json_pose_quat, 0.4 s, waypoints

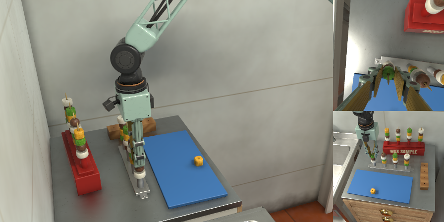R 358 752 1026, 0 -1 -100, 100 0 0, 30. Camera -581 931 1689, 85 -25 -47, -30 -95 -3
{"arm": {"position": [0.358, 0.752, 1.026], "rotation": [0.003, 0.707, 0.708, -0.004], "gripper": 0.030}}

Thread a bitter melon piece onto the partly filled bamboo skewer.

{"arm": {"position": [0.358, 0.751, 1.024], "rotation": [0.000, 0.707, 0.708, 0.000], "gripper": 0.041}}
